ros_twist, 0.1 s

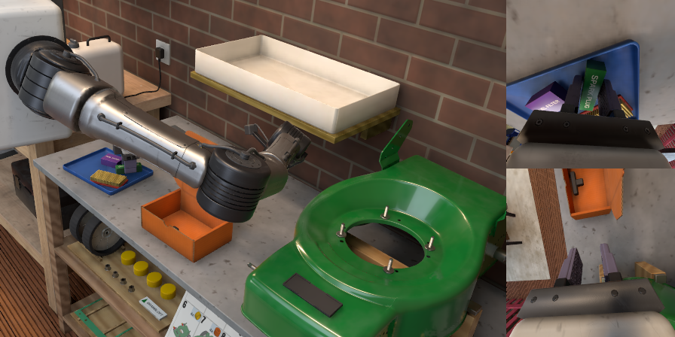R 462 -280 268, -13 48 -86, 96 26 0, 32. L 391 330 25, 0 0 -100, -19 -98 0, 30. Base. Camera -203 -1199 960, 51 71 -49, 83 -55 8

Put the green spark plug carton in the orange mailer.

right_twist: {linear: {x: 0.000, y: 0.000, z: 0.000}, angular: {x: 0.00, y: 0.00, z: 0.00}}
right_gripper: {position: 0.032}
left_twist: {linear: {x: 0.000, y: 0.000, z: 0.000}, angular: {x: 0.00, y: 0.00, z: 0.00}}
left_gripper: {position: 0.027}
cmd_vel: {linear: {x: 0.000, y: 0.000}, angular: {z: 0.00}}
